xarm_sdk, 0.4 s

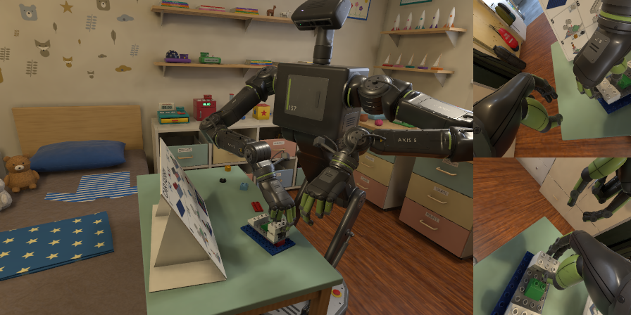R 368 141 77, -3 0 -100, 15 99 0, 26, tips 15 26 124, 24 67 125, 6 67 125, -10 42 56, -22 41 51. L 373 250 156, -1 0 -100, -99 15 1, 30, tips 15 -24 124, 23 -69 125, 7 -70 126, -10 -40 66, -22 -39 59. Base. Camera 977 558 553, -66 -67 -35, -72 69 4
right.set_servo_cartesian([367.8, 140.8, 77.1, -179.8, -1.4, 171.1])
right.set_gripper_position(228)
right.move_thumb(15.4, 25.9, 124.2)
right.move_index(24.0, 66.5, 125.4)
right.move_middle(5.7, 66.7, 125.2)
right.move_ring(-9.9, 42.1, 56.2)
right.move_little(-21.7, 41.0, 51.1)
left.set_servo_cartesian([373.4, 249.8, 156.3, 179.6, 0.1, -98.6])
left.set_gripper_position(270)
left.move_thumb(14.9, -23.8, 124.5)
left.move_index(23.3, -69.0, 125.1)
left.move_middle(6.7, -69.7, 125.5)
left.move_ring(-9.8, -40.3, 66.0)
left.move_little(-21.6, -39.4, 59.3)
base.move(0.0, 0.0, 0.0)

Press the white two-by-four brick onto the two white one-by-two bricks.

right.set_servo_cartesian([370.2, 142.4, 68.0, -179.8, -1.4, 171.1])
right.set_gripper_position(98)
right.move_thumb(18.9, 55.4, 113.6)
right.move_index(21.0, 51.5, 120.4)
right.move_middle(5.7, 53.7, 120.2)
right.move_ring(-9.9, 43.1, 55.2)
right.move_little(-21.5, 41.6, 51.0)
left.set_servo_cartesian([373.3, 250.0, 156.3, 179.6, 0.2, -98.6])
left.move_thumb(14.5, -23.7, 124.6)
left.move_index(23.3, -69.0, 125.0)
left.move_ring(-9.8, -39.8, 65.7)
left.move_little(-21.5, -38.8, 58.5)
base.move(0.0, -0.1, 0.0)
